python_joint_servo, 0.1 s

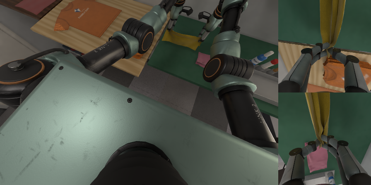R joints 68 -13 39 -7 -97 10, 721 -107 123, 18 0 -98, 98 0 18, 0, tips 0 -18 144, 12 -3 145, -12 -3 145. L joints 70 -14 35 -7 -96 12, 722 92 123, 17 0 -98, -98 0 -17, 0, tips 0 16 143, 12 5 144, -12 1 143. Torso joints 631. Base. Camera 102 22 563, 28 14 -95, 43 -90 0
right.servo_j([1.185, -0.225, 0.680, -0.119, -1.695, 0.176])
right.gripper.move(0.000)
right.move_thumb(0.000, -0.018, 0.144)
right.move_index(0.012, -0.003, 0.145)
right.move_middle(-0.012, -0.003, 0.145)
left.servo_j([1.215, -0.248, 0.619, -0.129, -1.668, 0.205])
left.gripper.move(0.000)
left.move_thumb(0.000, 0.016, 0.143)
left.move_index(0.012, 0.005, 0.144)
left.move_middle(-0.012, 0.001, 0.143)
torso.move(0.631)
base.move(0.000, 0.000, 0.000)

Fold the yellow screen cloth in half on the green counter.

right.servo_j([1.239, -0.221, 0.623, -0.128, -1.559, 0.179])
right.move_thumb(0.000, 0.001, 0.135)
right.move_index(0.012, -0.018, 0.137)
right.move_middle(-0.012, -0.017, 0.136)
left.servo_j([1.265, -0.238, 0.566, -0.125, -1.528, 0.196])
left.move_thumb(0.000, -0.002, 0.135)
left.move_index(0.012, 0.018, 0.136)
left.move_middle(-0.012, 0.010, 0.138)
